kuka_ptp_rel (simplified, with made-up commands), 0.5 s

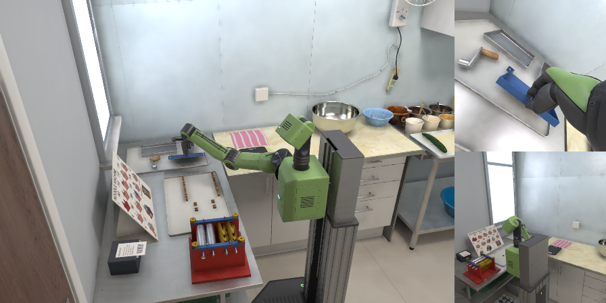R joints 53 48 63 -101 47, 520 -638 922, -1 1 -100, 12 -99 -1, 0, tips 14 42 123, 21 55 125, 4 53 126, -10 43 56. Torso joints 556. Base. Camera 480 1233 1973, -9 -87 -49, -99 12 -3

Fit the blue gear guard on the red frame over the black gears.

PTP_REL {A1 -1.75, A2 0.51, A3 11.13, A4 -3.27, A5 -37.56}
SET_thumb({thumb_x -2.3, thumb_y -2.5, thumb_z 1.6})
SET_index({index_x -0.1, index_y -2.2, index_z -0.9})
SET_middle({middle_x -0.8, middle_y -1.9, middle_z -1.2})
